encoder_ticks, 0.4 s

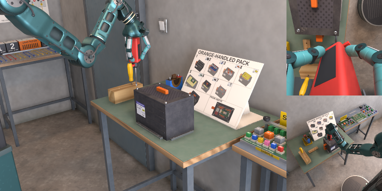R joints 4 41 98 -26 -105 -150, 580 -76 313, 1 2 -100, -68 74 1, 42, tips 0 -26 151, 25 15 151, -28 16 152. Torso joints 822. Base. Camera -454 -916 630, 74 58 -35, 60 -80 -7
2091,2514,3158,1750,848,336,42,0,-26,151,25,15,151,-28,16,152,822,0,0,2048

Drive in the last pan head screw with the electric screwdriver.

2092,2503,3159,1750,862,340,27,0,1,138,-12,-4,126,12,-5,125,822,0,0,2048
